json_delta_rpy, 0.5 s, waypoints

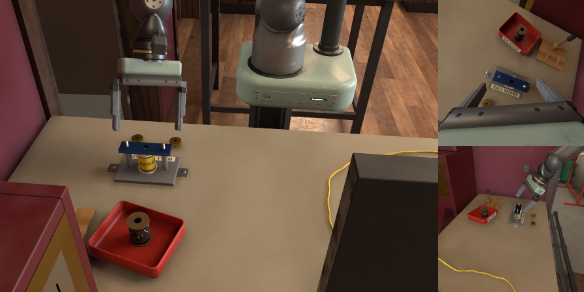R 500 -247 106, 49 1 -87, 43 -87 23, 110. Camera 1155 -41 601, -77 -8 -63, -11 99 1

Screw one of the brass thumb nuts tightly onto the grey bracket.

{"arm": {"position": {"x": -32.1, "y": 15.4, "z": -15.2}, "rotation": {"roll": -15.4, "pitch": 18.8, "yaw": 50.3}, "grip": 0.32}}
